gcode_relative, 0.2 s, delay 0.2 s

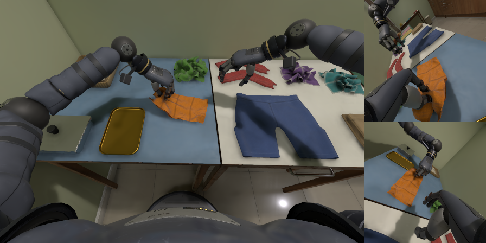R 559 -192 123, 4 13 -99, 26 96 14, 60, tips 15 9 124, 24 84 125, 7 84 126, -10 40 66, -21 39 59. L 532 69 59, 0 -2 -100, 3 100 -2, 0, tips 13 -35 125, 21 -48 125, 8 -50 126, -10 -42 56, -22 -42 51. Base. Head 0 57. Camera 120 0 515, 54 0 -84, 0 -100 0

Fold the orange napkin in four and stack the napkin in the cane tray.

T2 G91 G1 X-0.1 Y1.6 Z24.3 A-0.9 B0.4 C2.1 S0.0
